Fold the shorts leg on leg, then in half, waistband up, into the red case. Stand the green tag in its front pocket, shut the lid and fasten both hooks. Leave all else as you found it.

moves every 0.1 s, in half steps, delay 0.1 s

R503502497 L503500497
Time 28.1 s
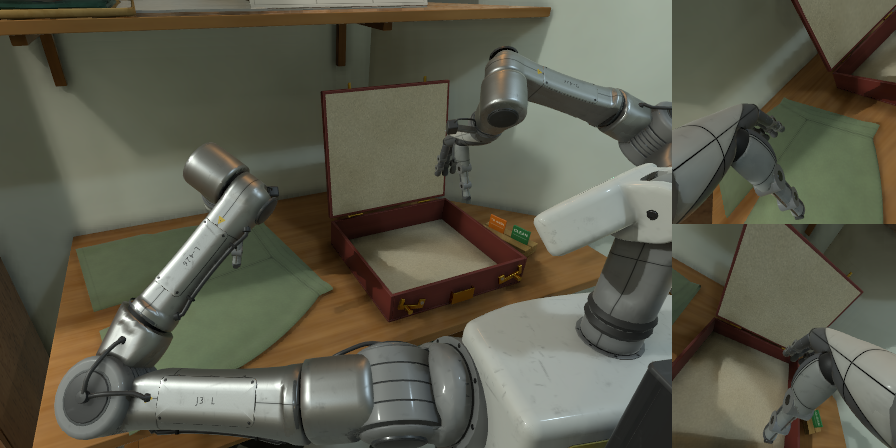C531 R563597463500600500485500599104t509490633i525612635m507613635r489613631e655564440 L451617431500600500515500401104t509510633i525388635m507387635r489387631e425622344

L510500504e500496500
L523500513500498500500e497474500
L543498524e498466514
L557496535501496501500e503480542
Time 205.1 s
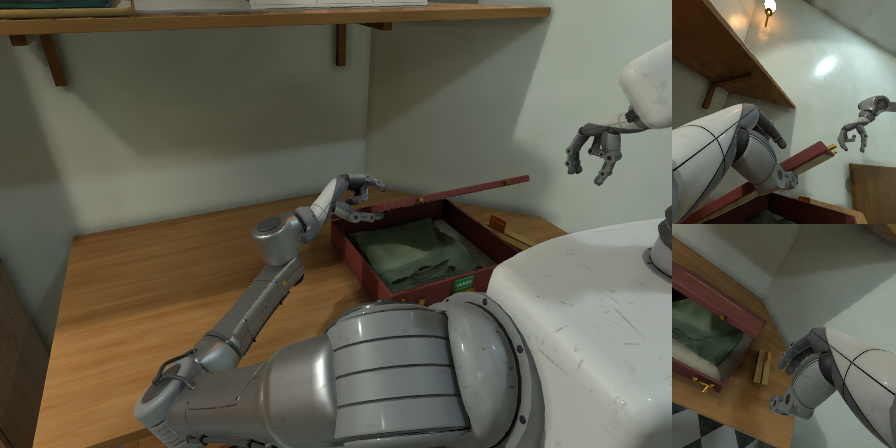C531 R632589457500600500468500595043t514521634i525580635m507580635r489543571e707533377 L522603449594529517488577438025t514478634i516420636m507453580r489457572e445630347

L511532478512506516500
L510532480513506519500
L512532481513506519500
L510530482511506518500
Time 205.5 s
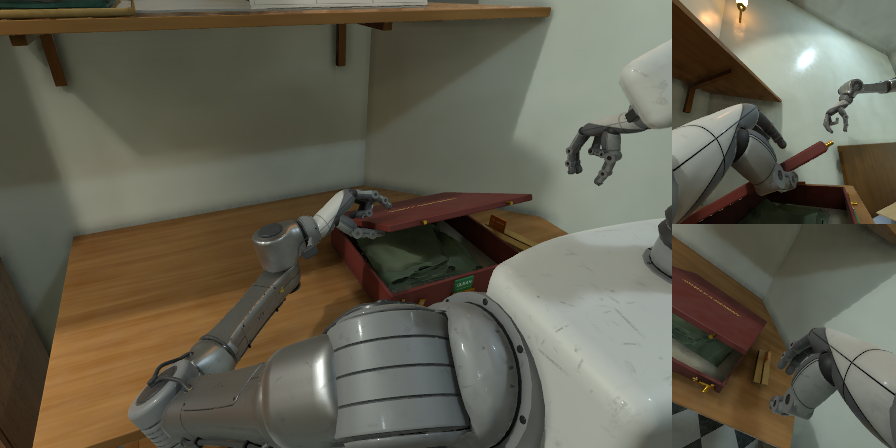C531 R632589457500600500468500595043t514521634i525580635m507580635r489543571e707533377 L524611444590539516475580446025t514478634i516420636m507453580r489457572e444629345

L509530484510506516500
L509530487511506515500
L508530488511504515500
L508528488511504515500
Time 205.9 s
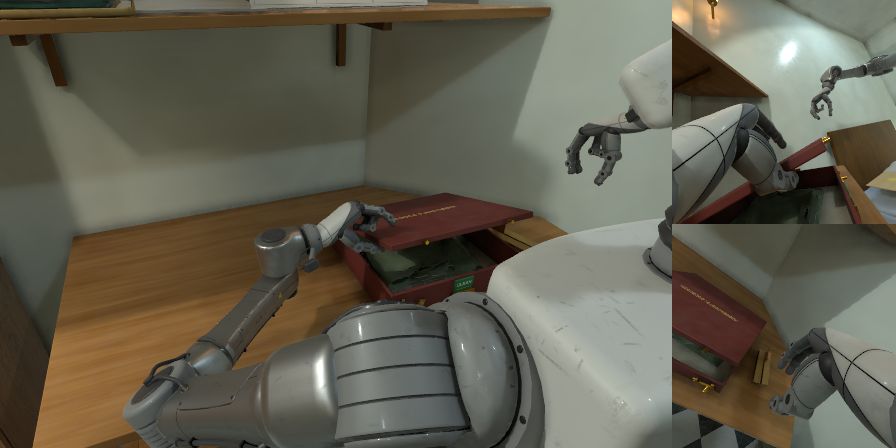C531 R632589457500600500468500595043t514521634i525580635m507580635r489543571e707533377 L526620441585550517462581455025t514478634i516420636m507453580r489457572e443629344

L508528488509504514500
L505526491508502512500
L505522491508500512500
L504520493508502509500
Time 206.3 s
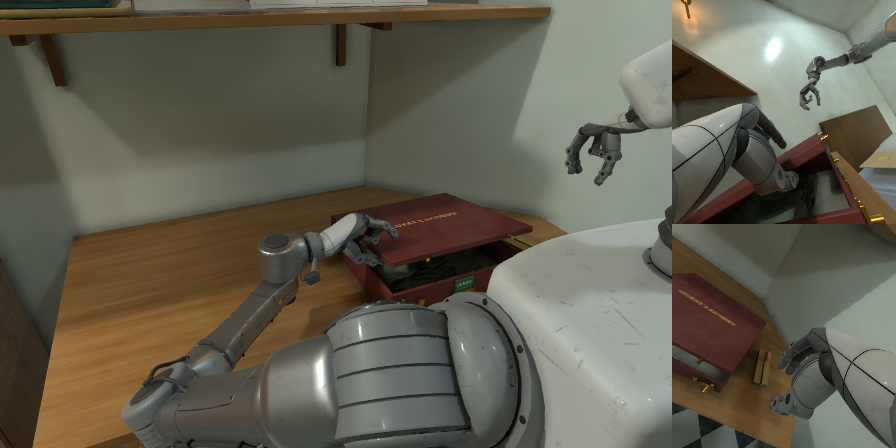C531 R632589457500600500468500595043t514521634i525580635m507580635r489543571e707533377 L526626439580556519453580462025t514478634i516420636m507453580r489457572e443629343

L505518494506502508500
L504516496506500508500
L504514496505500507500
L504512496505500507500e506506502
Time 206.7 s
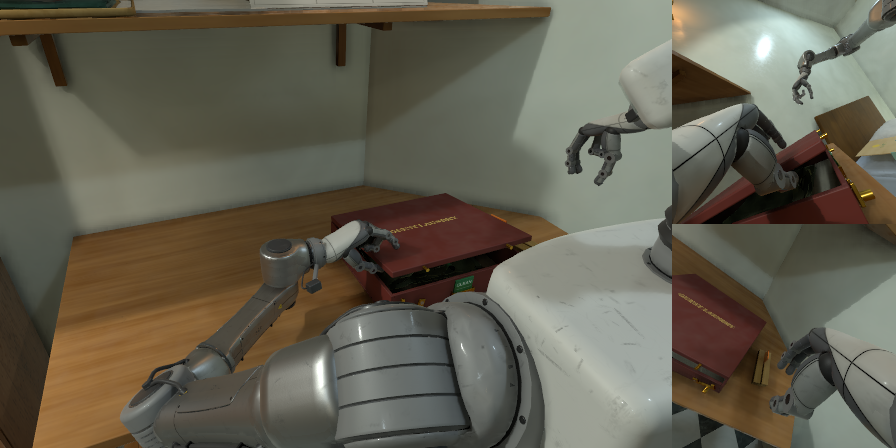C531 R632589457500600500468500595043t514521634i525580635m507580635r489543571e707533377 L527630438577560521449579466025t514478634i516420636m507453580r489457572e443629343

L503508497503502505500t500498500
L504502498
L504498498
hold
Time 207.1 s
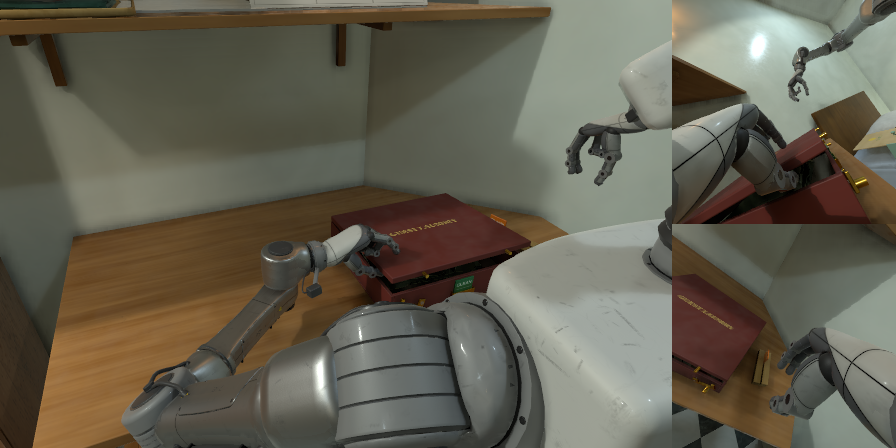C531 R632589457500600500468500595043t514521634i525580635m507580635r489543571e707533377 L527633438575562522446578468025t514478634i516420636m507453580r489457572e443630343

Lt500497499
L501498499
L500502497
L496504496
L494504495
L494504495
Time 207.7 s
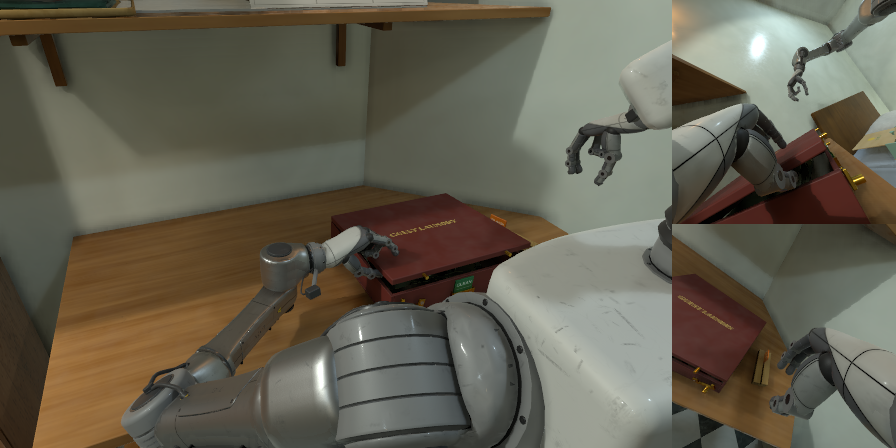C531 R632589457500600500468500595043t514521634i525580635m507580635r489543571e707533377 L526633437576562522446578468024t514477634i516420636m507453580r489457572e443630342

L496502496
L496500496
L496500496
L497500497t500499500
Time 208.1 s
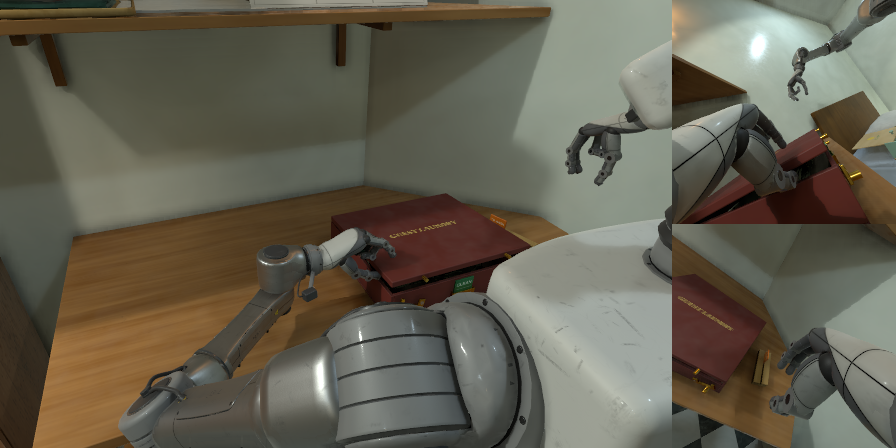C531 R632589457500600500468500595043t514521634i525580635m507580635r489543571e707533377 L524634437576562522446578468024t514477634i516420636m507453580r489457572e443631341

L497500497
L498500496
L500502497
L500502497
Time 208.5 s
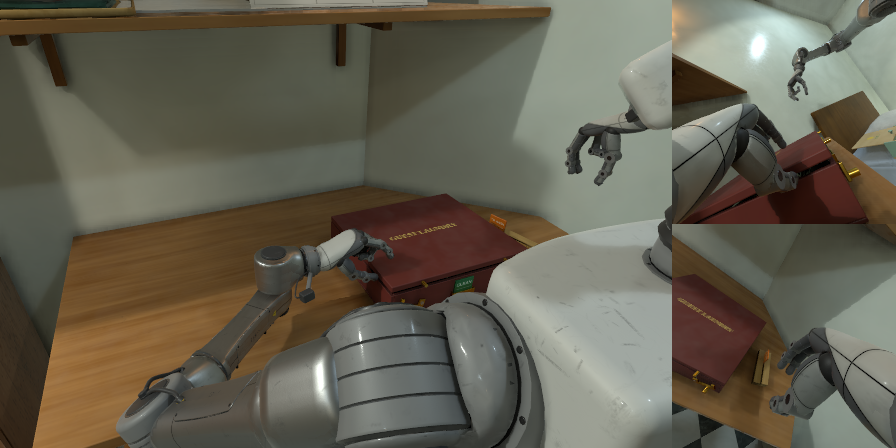C531 R632588457500600500468500595043t514521634i525580635m507580635r489543571e707533377 L524635436575562522446578468025t514478634i516420636m507453580r489457572e442630340

hold
L501502499
L501502499
L500502497
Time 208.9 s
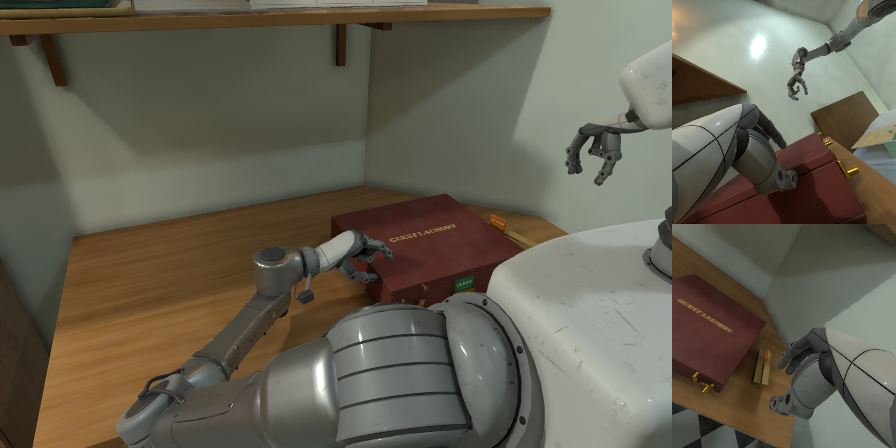C531 R632589457500600500468500595043t514521634i525580635m507580635r489543571e707533377 L523635436575562522446578468024t514477634i516420636m507453580r489457572e443631340

L500502497t500501501
L501502499
L501502499t500501500
hold
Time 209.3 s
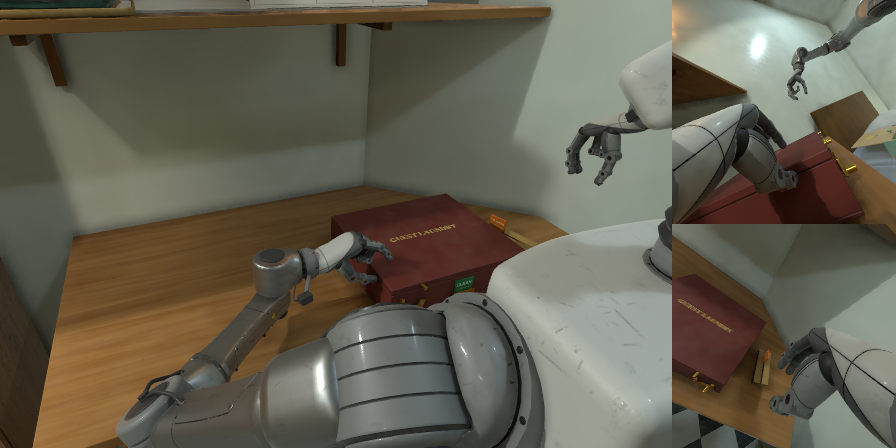C531 R632589457500600500468500595043t514521634i525580635m507580635r489543571e707533377 L523636436575562522446578468024t514477635i516420636m507453580r489457572e443631340

L500500497
L498500496
L496498496
L493496496
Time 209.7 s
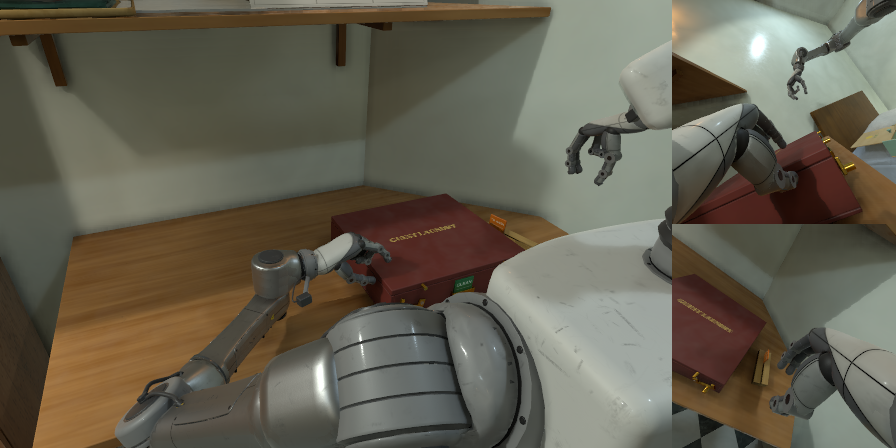C531 R632589457500600500468500595043t514521634i525580635m507580635r489543571e707533377 L522636436575562522446578468025t514478634i516420636m507453580r489457572e443631339

L491496495
L494494495
L497494495
L498496496
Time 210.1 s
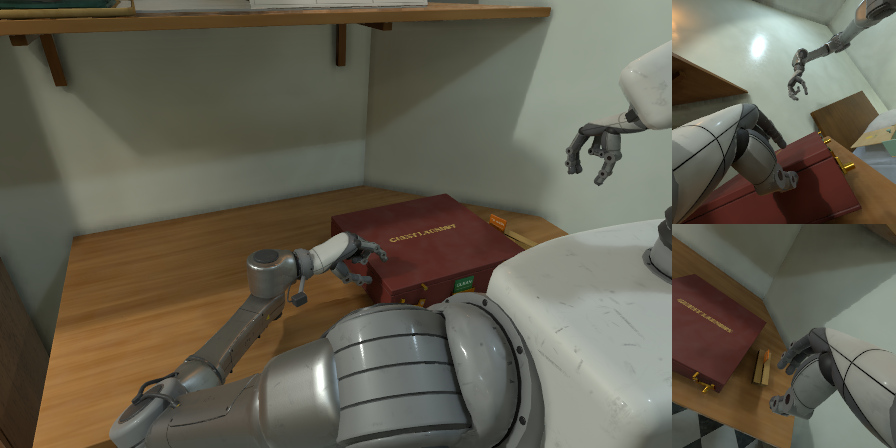C531 R632589457500600500468500595043t514521634i525580635m507580635r489543571e707533377 L520635435575562522446578468025t514478634i516420636m507453580r489457572e441630338

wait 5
L501500499
hold
hold
R501506496499506501500 L502498494503500503500
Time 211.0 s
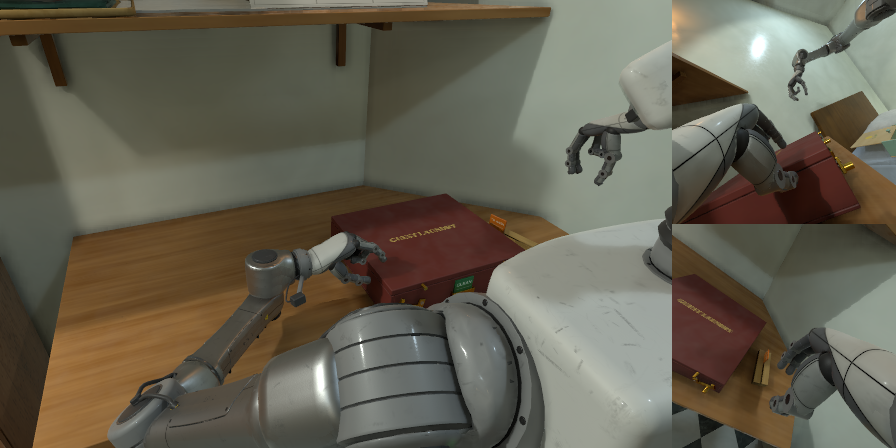C531 R632589457500600500468500595043t514521634i525580635m507580635r489543571e707533377 L519635435575562522446578468025t514478634i516420636m507453580r489457572e441630338

R500514494496510504500 L504498490504500504500
R498522493495516506500 L505496486506500508500
R497530492493522507500 L506496481508500509500
R494536489492526509500 L506498476509500511500
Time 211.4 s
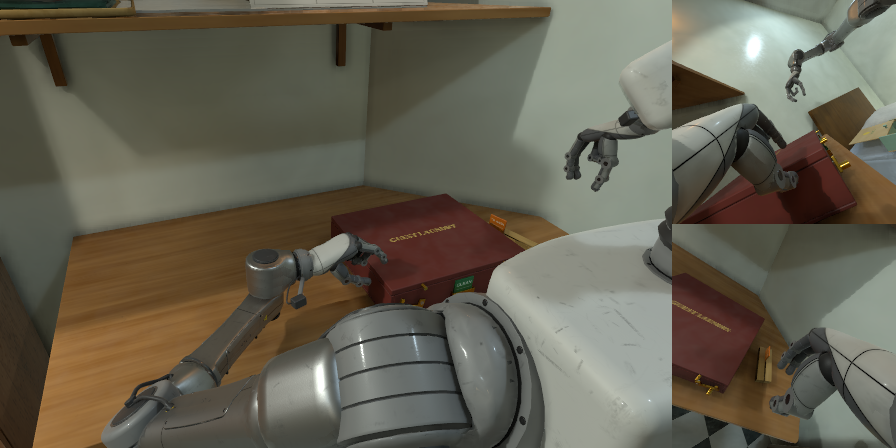C531 R631592456496600497477502597043t514521634i525580635m507580635r489543571e707533378 L520635433573564524442576471025t514478634i516420636m507453580r489457572e440629336

R495538488489526509500 L507498474511502512500
R495538488489528509500 L506496476511502512500
R494538489491528510500 L507496477511500512500
R492538491491528510500 L506498478509500514500
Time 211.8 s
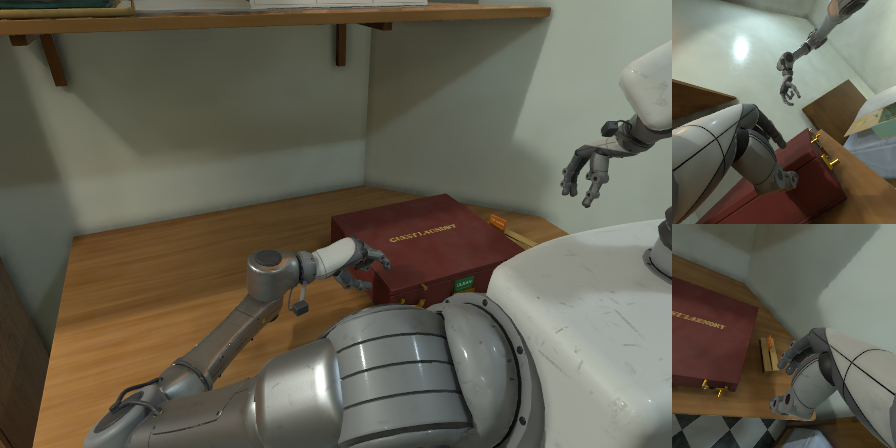C531 R629601454488599491498509600043t514521634i525580635m507580635r489543571e706533381 L520635428567568529436573477025t514478634i516420636m507453580r489457572e437627333

R494540489489530509500 L507498477509502514500
R494538489489528509500 L507498477511502512500
R492538491489528509500 L507498480511502512500
R492538491491528510500 L507498480511502512500
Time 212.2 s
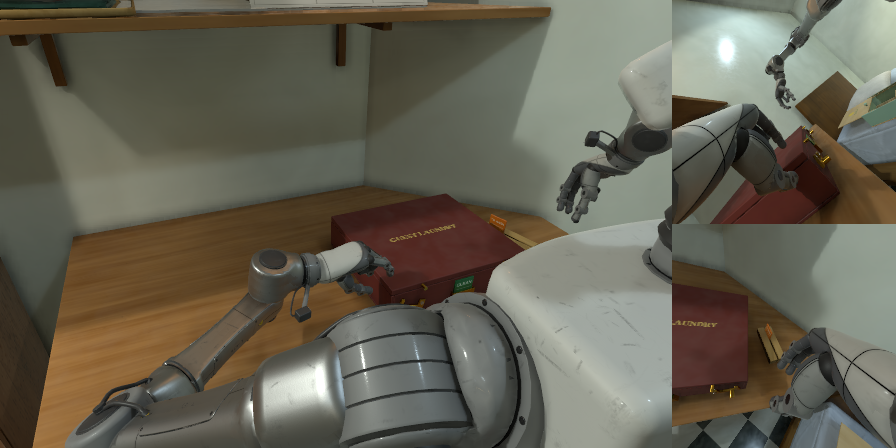C531 R626609452478597486519518597043t514521634i525580635m507580635r489543571e704533385 L521635423560572535428568483025t514478634i516420636m507453580r489457572e434624330

R492540491491528510500 L507500480512502513500
R492538491489528509500e478494534 L510504480512502513500
R491538492489528509500 L514508481511500515500
R491538492492528509500 L517512481511500515500
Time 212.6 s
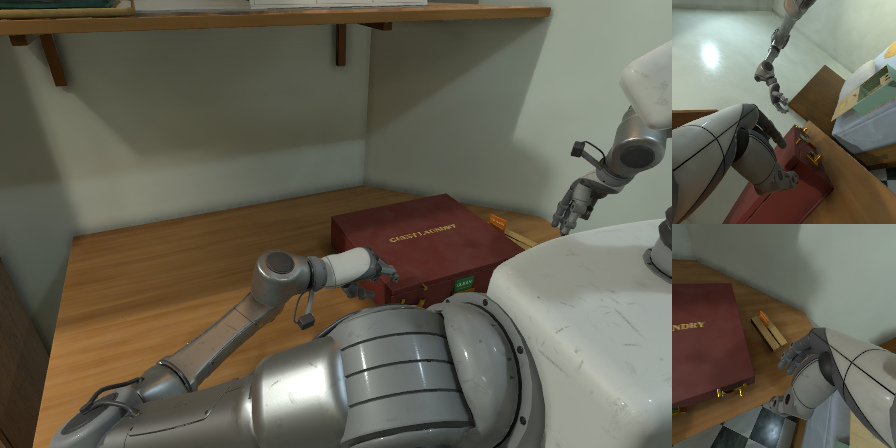C531 R623618450467593485538528588043t514521634i525580635m507580635r489543571e701533390 L522636419553575541422561489025t514478634i516420636m507453580r489457572e431621328

R491540492491530510500 L520514480512502513500
R491540492489530509500 L522518482512502513500
R491542492489528509500 L522520482511502515500
R490542494489528509500 L522520484512502516500e501500508
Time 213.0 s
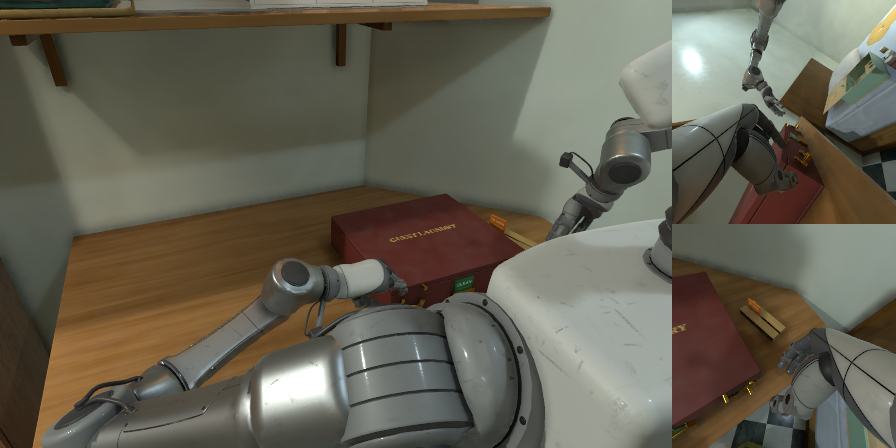C531 R620627449458589486554537576043t514521634i525580635m507580635r489543571e697534396 L526640416545576547415553495025t514478634i516420636m507453580r489457572e430619327

R490540494491530510500 L525518487512502513500e502502510
R490538494491530510500 L524518491512502513500e501494517
R488538492489528509500 L524518494511502515500e501494520
R488538492489528509500 L522518496508500509500e505500518
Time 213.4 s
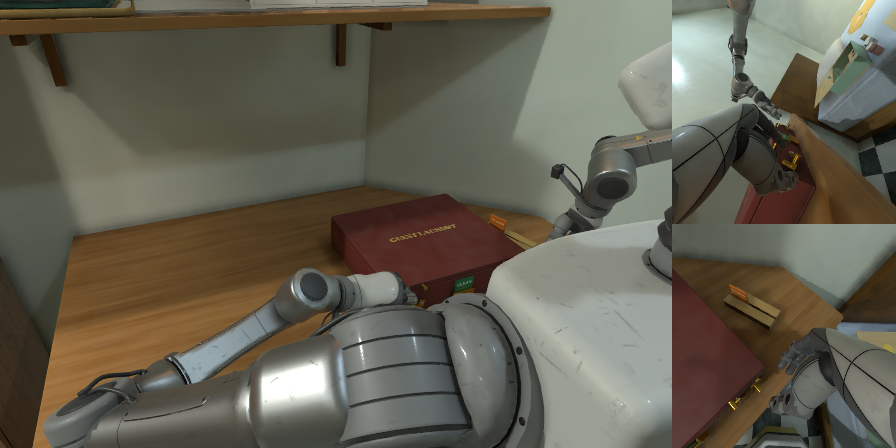C531 R617636447448585490566547558043t514521634i525580635m507580635r489543571e694536403 L530645414537576554410543501025t514478634i516420636m507453580r489457572e429618329

R487536491491528510500 L521514500503500505500e507504519
R487532491493520507500 L523514501e511510518
R484532491496510504500 L524514503e514514518
R481530491499504501500 L524514506e515514519
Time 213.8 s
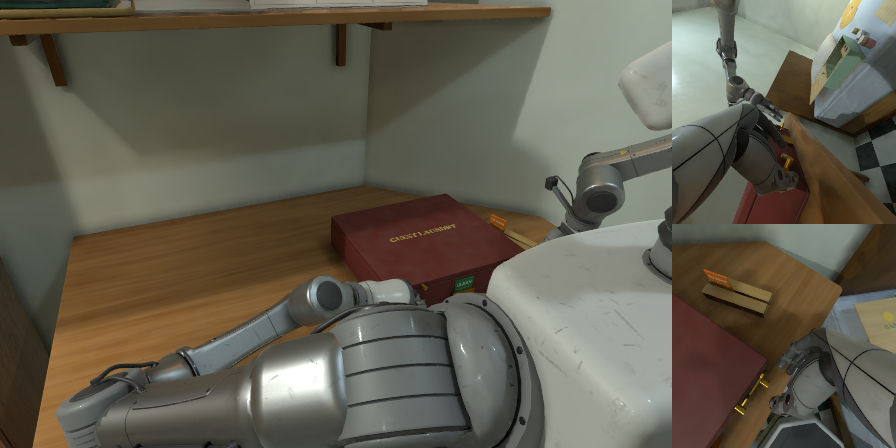C531 R613645446441581494572555542043t514521634i525580635m507580635r489543571e689540410 L535649415534576556408540502025t514478634i516420636m507453580r489457572e431619334

R481528491 L526514507e514514520
R480524493e469508532 L523514507
R481522491 L522512509
R485516492 L519508506
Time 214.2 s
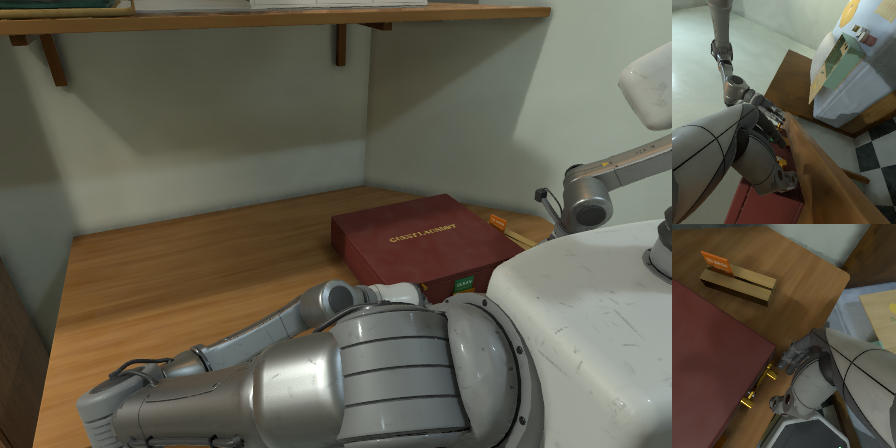C531 R608650445441581495572555542043t514521634i525580635m507580635r489543571e685542414 L540652416534576556408540502025t514478634i516420636m507453580r489457572e433620337

R491510495 L513504503
R497504497 L509500502
hold
hold
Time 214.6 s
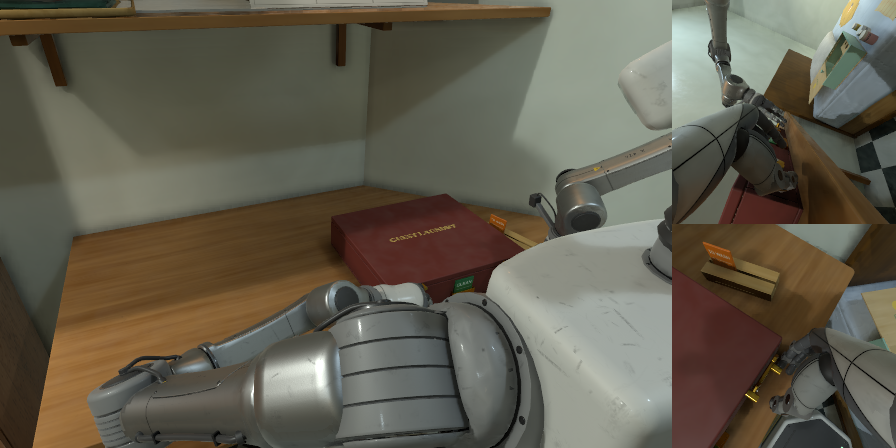C531 R606652444441581495572555542043t514521634i525580635m507580635r489543571e682544417 L542653418534576556408540502025t514478634i516420636m507453580r489457572e435622339

L503500497
hold
hold
R500500497 L506498500
R494500498 L508498499
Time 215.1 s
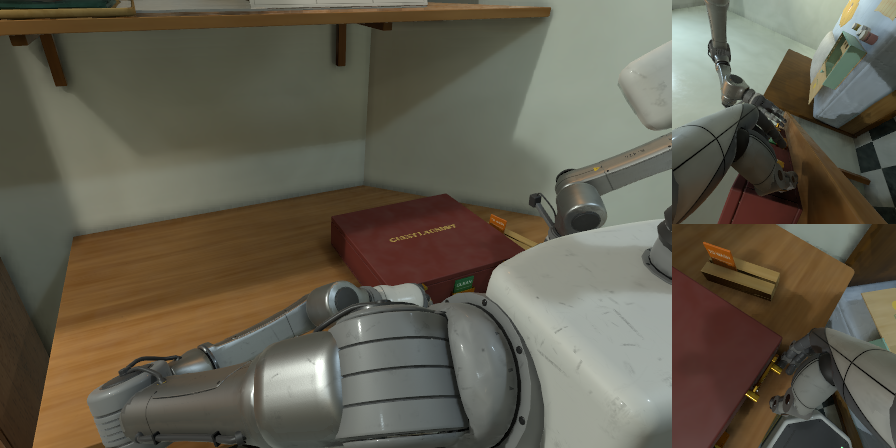C531 R606652444441581495572555542043t514521634i525580635m507580635r489543571e682544417 L542653417534576556408540502025t514478634i516420636m507453580r489457572e435622339

R491500498 L511498499
R493502496 L513498501
R494502495 L514498502
R494498495 L514496502
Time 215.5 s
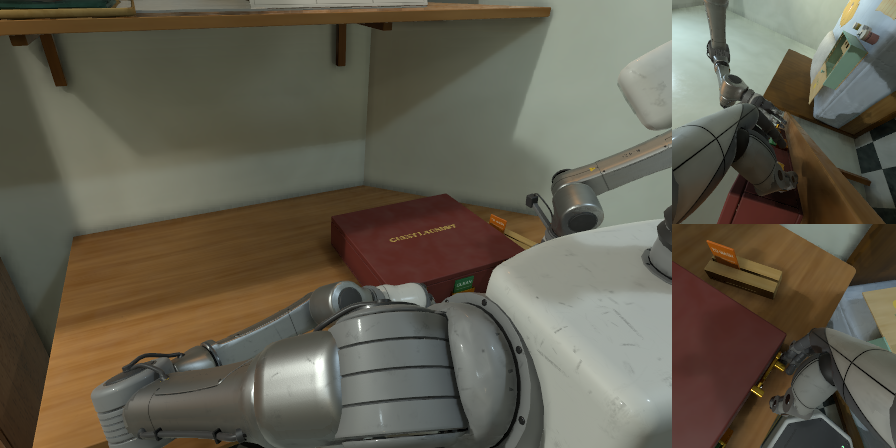C531 R604652444441581495572555542043t514521634i525580635m507580635r489543571e680544418 L543653418534576556408540502025t514478634i516420636m507453580r489457572e436622341

R494496495 L510494501
R497492497 L504490498
R503490500 L501488496
R506490500 L501488496
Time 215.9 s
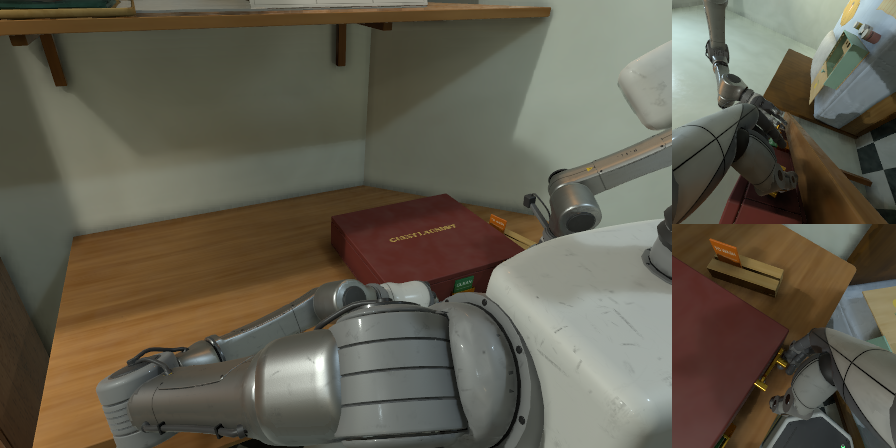C531 R603651443441581495572555542043t514521634i525581635m507580635r489543571e680543419 L545652418534576556408540502025t514478634i516420636m507453580r489457572e436621343

R505488497 L501488499
R504488498i500499500 L501486499
R503488500 L501486499
R503488500i500498500 L501486499t500499500
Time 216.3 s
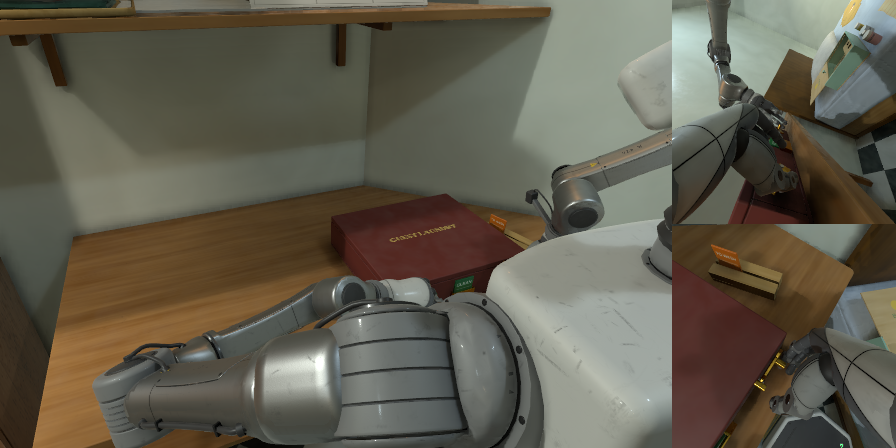C531 R603649443441581495572555542043t514521634i526581636m507580635r489543571e681542417 L544650418534576556408540502025t514478634i516420636m507453580r489457572e435619343

R504488498 L503486497
R501488499 L503486497
R501488499 L504488498
R501488499 L506488500
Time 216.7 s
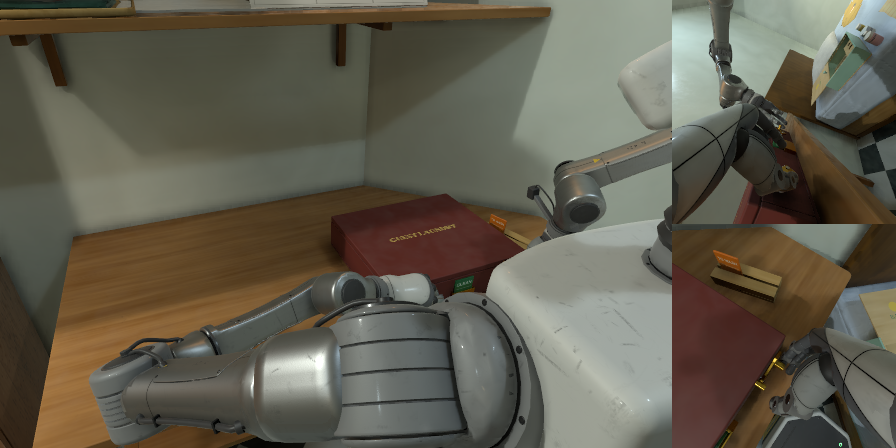C531 R604647443441581495572555542043t514521634i526581636m507580635r489543571e682541416 L544647418534576556408540502025t514478634i516420636m507453580r489457572e434618344

R500488497 L506486500
R500488497 L506486500t500499500
R500488497i500498499 L507488498
R497488497 L508488499
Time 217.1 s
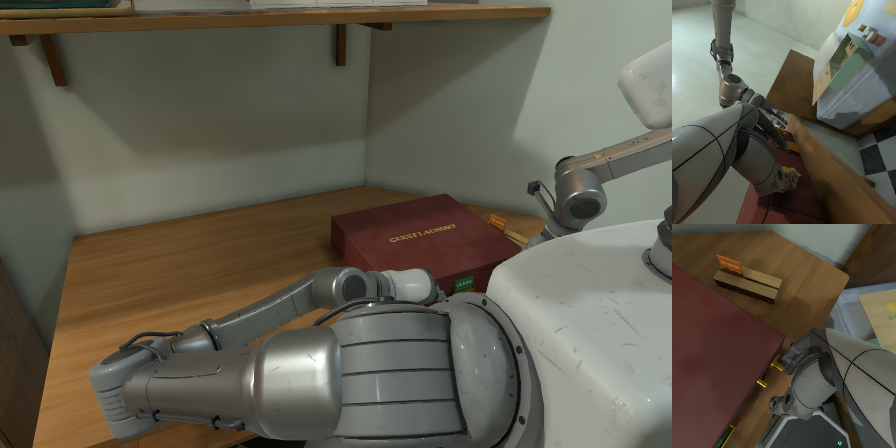C531 R603644443441581495572555542043t514521634i526580636m507580635r489543571e682540415 L545645418534576556408540502025t514478634i516420636m507453580r489457572e434616346

R497488497 L508488499
R498490496i500499500 L508488499t500498500
R497490495e490492505 L508488499
R496490496 L510488501
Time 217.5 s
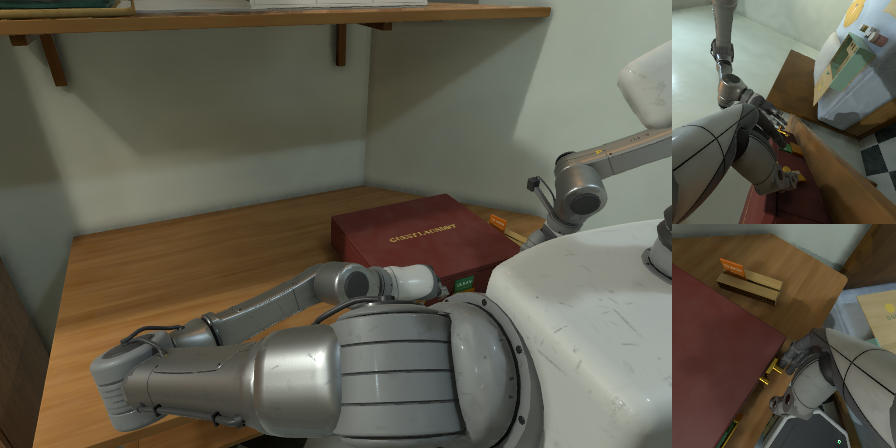C531 R602642443441581495572555542043t514521634i526580635m507580635r489543571e682539415 L546643419534576556408540502025t514478634i516420636m507453580r489457572e434615347

R496492496i500499500 L510490501
R496492496 L508492499
R496492496 L508492499
R496494496 L508492499
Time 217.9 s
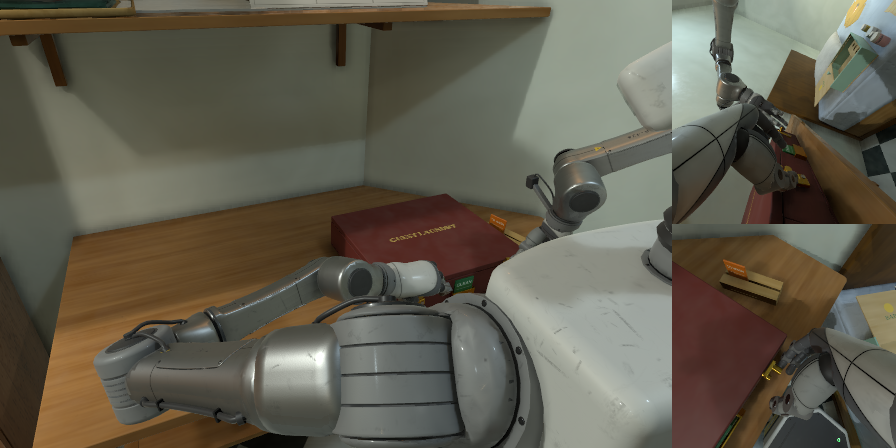C531 R601640442441581495572555542043t514521634i526580635m507580635r489543571e681538415 L547641419534576556408540502024t514477634i516420636m507453580r489457572e435615349

R498496496 L508494499
R498496496 L508494499t500499499
R500496497 L507496501
R499496499 L507496501
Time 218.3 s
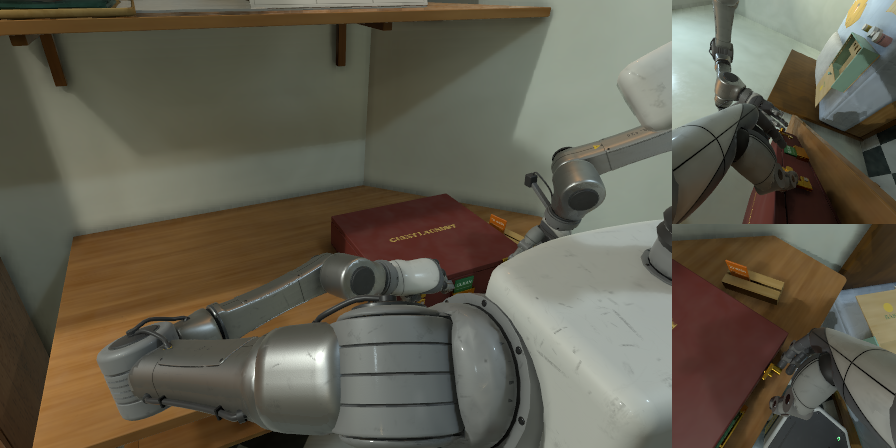C531 R600639442441581495572555542043t514521634i526581635m507580635r489543571e681537416 L548640420534576556408540502024t514477634i516420636m507453580r489457572e435614350

L507496498501500499500
R500498497
Ri500496500 L504498498
hold
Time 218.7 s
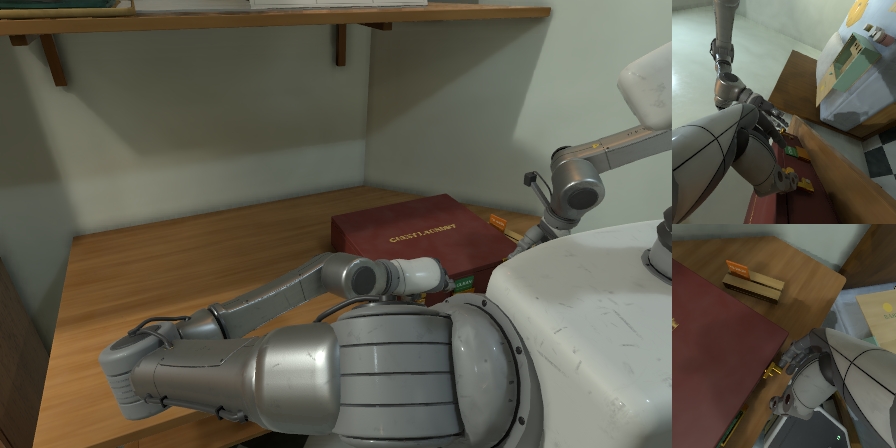C531 R599638442441581495572555542044t514521634i526583636m507580635r489543571e680537416 L548639420535575556409541502026t514479634i516420636m507453580r489457572e436615350

Ri499495500
Ri499494499 Lt500496501
R500498497 L506496500
Ri500493499 Lt501496500
R498498496 L508496499
Ri500492499 Lt501495499
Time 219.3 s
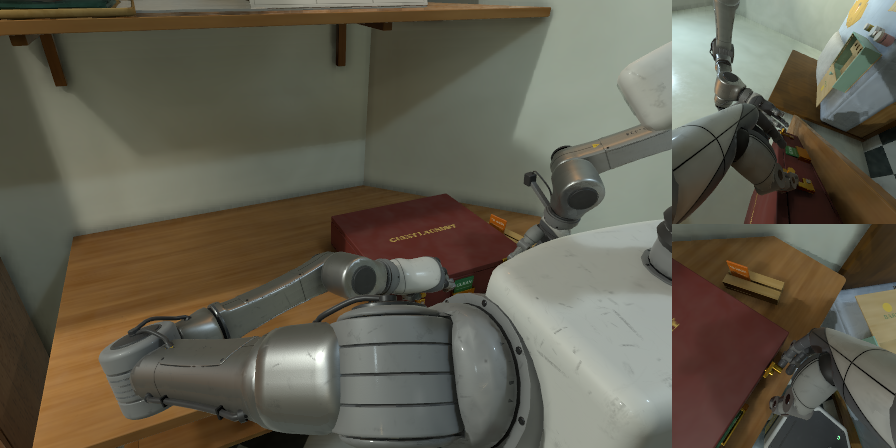C531 R599638441441581495572555542044t514521634i526583636m507580635r489543571e680537416 L549639420534575556409541502027t514480635i516420636m507453580r489457572e436615351

Lt501494499
Ri499491499 Lt501493499
Ri499490499 Lt501492499
Lt501491499
R501498499i499489498 L503498497e497492503
R508498499500500503500 L497498495t501491499e494492498
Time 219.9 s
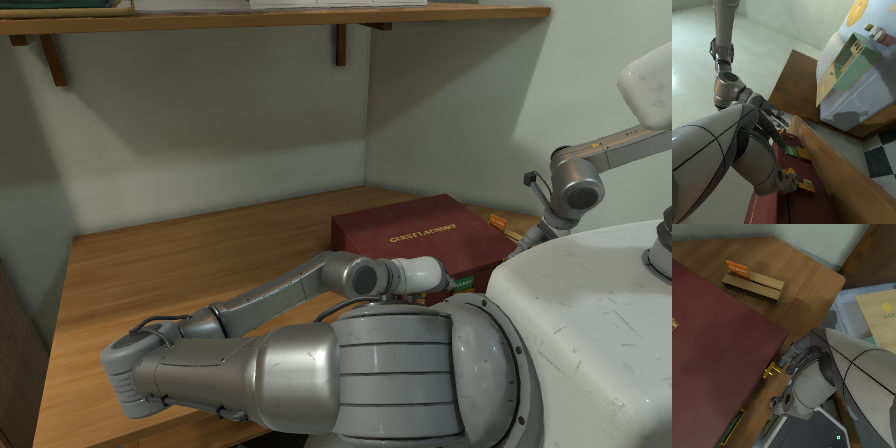C531 R599638441442581495572555542044t514521634i526582636m507580635r489543571e680537416 L549639420534575556409541502027t514480634i516420636m507453580r489457572e435614351

R515496498i499489498 L495496488t501491499
R519494493 L493492481
R523488489i499494499 L491488476
R529482488t500501500 L491482474t500502500i500502500
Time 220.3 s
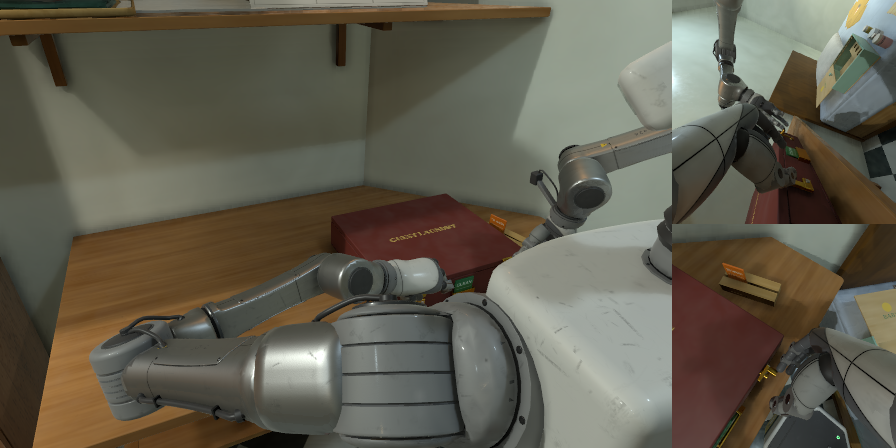C531 R602637441441580495572556542039t514521634i525572634m507580635r489543571e683537414 L547638417535575556409541502019t515472633i516420636m507453580r489457572e434613349

R528482493501500499500t500498500i500508501m500502500 L490480478t499507501i500499500
R521484500500498497500t500501499i501507501m500499500 L489482485497502500500t499504501i500501500
R519484503500498497500t500498500i501509501m500502500 L485482490496502499500t499505501i500498500
R523480507501496496500t500500499i501504501m500501500 L481478488496500499500t500502500i500499500
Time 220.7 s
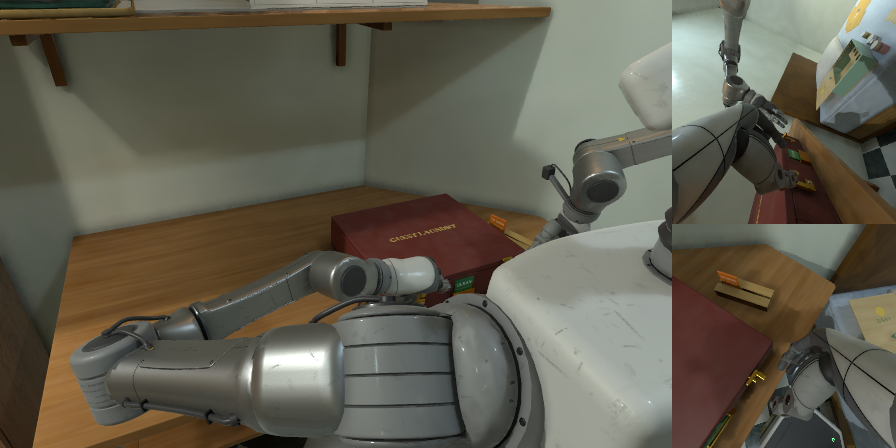C531 R607633440442581495572555542042t514521634i525578635m507580635r489543571e688536408 L543634413535576555409541502023t514476634i516421636m507453580r489457572e430610345

R530472508501496496500t499497500i500505500m500503500 L476472484494500498500t499503500i500498500
R533468508501496496500t500499500i500502500 L473468482494502498500t500501500
R533468508502496494500t499497500i500503500m500503500 L471466482496502496500t500502500i500498500
R533468508501494493500t500499500i500501500m500501500 L469466483494500495500t500500499i500500499
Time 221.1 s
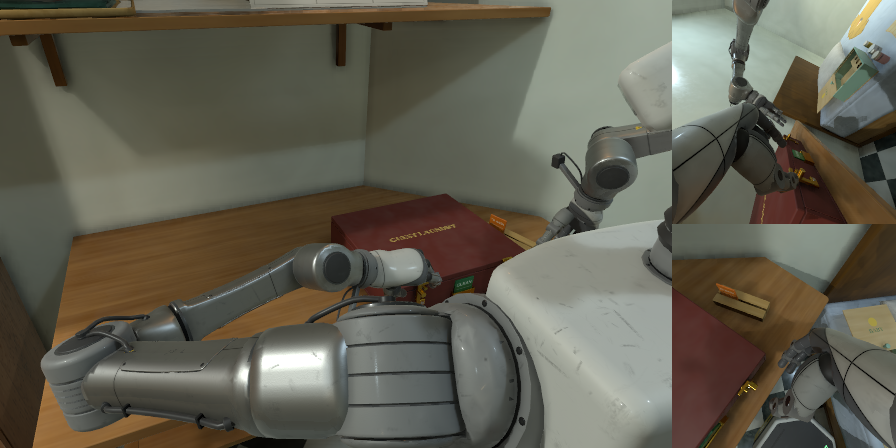C531 R614627442445583494573552545048t513519634i526584635m507584635r489543571e693534402 L537628410537577552410543501027t514479634i516418636m507453580r489457572e426605340

R535468509501494493500t499496500i500503500m500503500e510488480 L469466483493500496500t500503500i500498500
R535468509502496494500t500499500i500501500m500502500 L471468482494502498500t500501500i500499500
R535466509502496494500t499497500i500503500m500503500 L471466482494502498500t499504500i500497500
R535468509501494493500t500499500i500501500m500501500 L471466482494502498500t500501500i500499500
